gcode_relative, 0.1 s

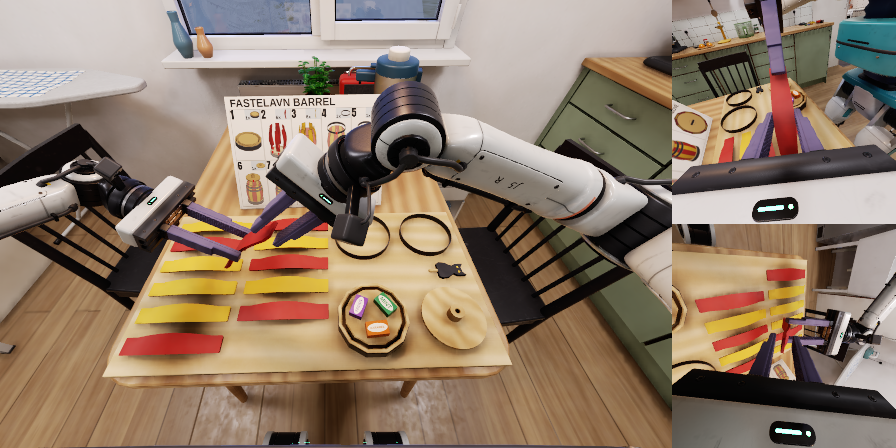R 404 104 231, 15 65 -75, 16 73 67, 30. L 421 173 174, -21 -91 -37, -97 22 0, 38. Base. Head 0 49. Camera 148 0 539, 66 0 -75, 0 -100 0

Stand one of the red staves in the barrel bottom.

T1 G91 G1 X0.4 Y0.1 Z0.3 A0.0 B0.0 C0.0 S0.0
T2 G91 G1 X0.0 Y0.0 Z0.0 A0.0 B0.0 C0.0 S0.3
